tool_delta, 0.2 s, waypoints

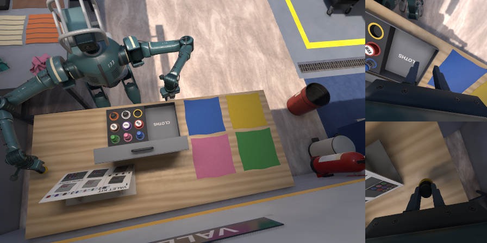R -708 1173 73, -2 98 -21, -100 0 7, 26. L 24 1082 519, 0 100 -2, 91 1 40, 36. Base. Camera 1287, 9 94 32, 99 -10 0

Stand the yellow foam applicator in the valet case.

R463468481501500496499 L500500500 B500500500
